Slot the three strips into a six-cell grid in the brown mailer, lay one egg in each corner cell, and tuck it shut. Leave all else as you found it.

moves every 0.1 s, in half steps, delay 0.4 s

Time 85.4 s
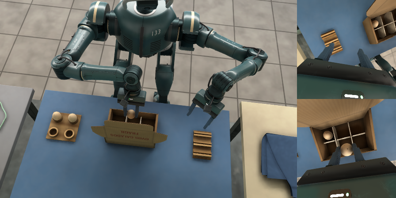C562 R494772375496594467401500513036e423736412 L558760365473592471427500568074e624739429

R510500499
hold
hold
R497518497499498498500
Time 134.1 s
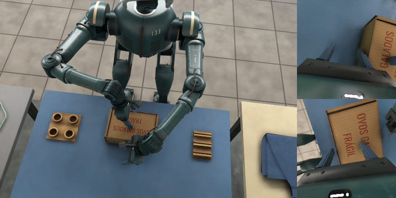C562 R493780377534594491487496401080e410742417 L484791340451587508516500599070e556744396

R475446508502508499500e483468514 L555438489500500500530
R448458514502516499500 L570432495499496498500
R424466519502520499500 L576434502499490496500
R415470522502522499500 L581446512500482494500
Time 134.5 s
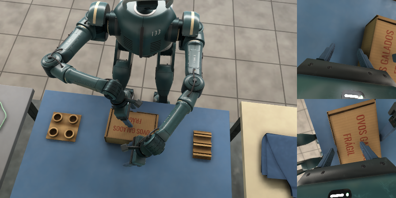C562 R493776377534594492487496401080e411740417 L486788337451587508516500599070e554743396

R413472523502524499500 L584460522501474491500
R413474523504524499500 L584468526503468489500
R417474522502524499500 L578472528502468487500
R433480519502518499500 L564478524501474489500
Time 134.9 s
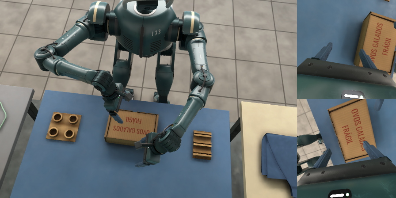C562 R482766379533594490477498403100e403735423 L500774335452588505512500599089e566736396

R452486515502512499500 L547484517502482493500e541478523
R475494506503508501500 L525494507503490495500
R492498500 L507498502
hold
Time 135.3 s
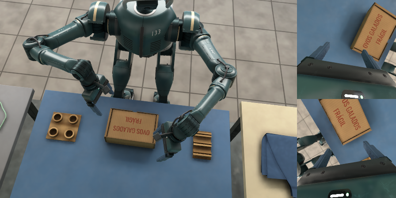C562 R463760384532594485459499409100e390735435 L519766340460591496490500599100e587729402

hold
hold
hold
hold
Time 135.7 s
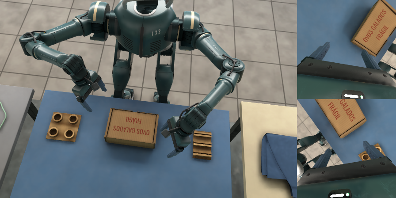C562 R456758386531594484453500411100e386735439 L525764342464593493480500598100e592726405

hold
hold
hold
hold
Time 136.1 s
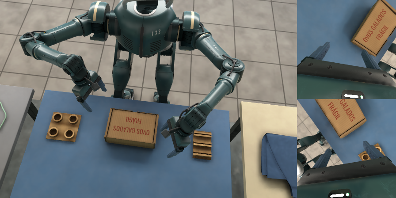C562 R457758386531594484454500411100e386735439 L525764342464593493481500598100e592726405

hold
hold
hold
hold
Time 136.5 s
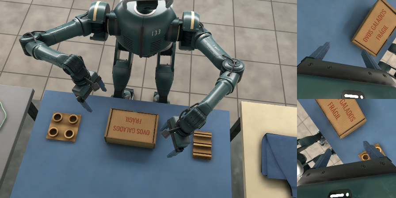C562 R457758386531594484454500411100e386735439 L525764342464593493481500598100e592726405

done
